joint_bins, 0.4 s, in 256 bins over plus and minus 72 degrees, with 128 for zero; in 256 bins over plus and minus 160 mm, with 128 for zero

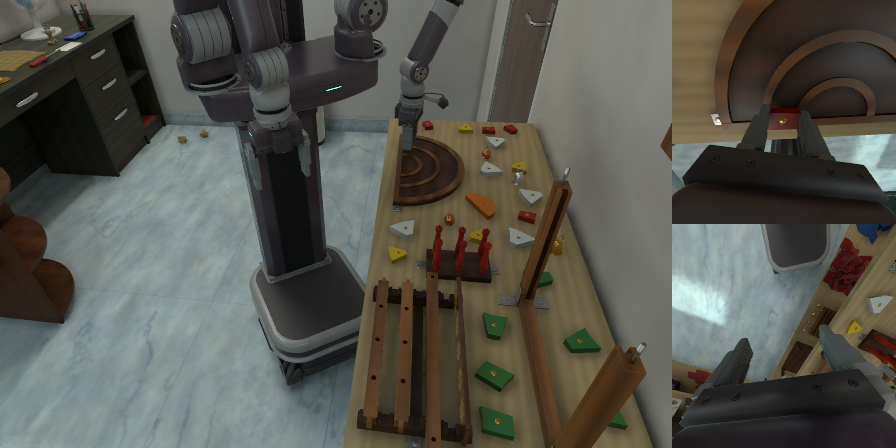R joints -13 11 31 122 0 17 13, 325 -128 233, 0 0 -100, 0 100 0, 94. L joints 87 39 57 112 0 -28 135, 68 349 49, 0 0 -100, 67 -74 0, 39. Torso joints 791. Base. Camera 1078 -322 745, -71 29 -65, 41 91 -4

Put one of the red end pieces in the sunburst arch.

128 128 128 128 128 128 128 255 129 132 129 124 127 126 129 94 128 128 128 128
